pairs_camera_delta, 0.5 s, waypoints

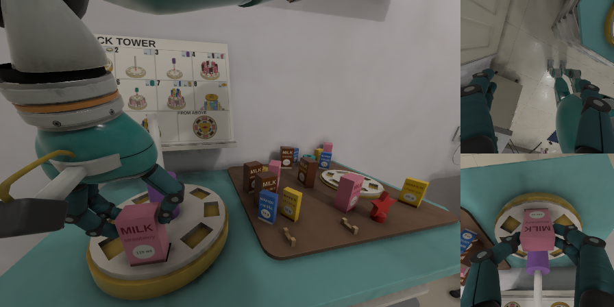R -122 88 210, -3 81 59, -99 7 -15, 42, tips 0 -29 145, 12 30 147, -12 30 146. L -384 -22 -124, 0 95 31, 82 -18 54, 126, tips 0 75 145, 12 -74 147, -12 -74 147. Base. Head -35 18. Camera 263, 0 -95 -31

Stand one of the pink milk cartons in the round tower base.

R: position x=+2 y=+6 z=+7 rotation rx=-2.8 ry=-0.5 rz=+1.4 grip=-15 thumb thumb_x=+0 thumb_y=+15 thumb_z=-5 index index_x=+0 index_y=-12 index_z=-2 middle middle_x=+0 middle_y=-12 middle_z=-3 | L: position x=+0 y=+0 z=+0 | base forward=+0 left=+0 turn_left=+0.0 | head pan=+0.1 tilt=+0.0
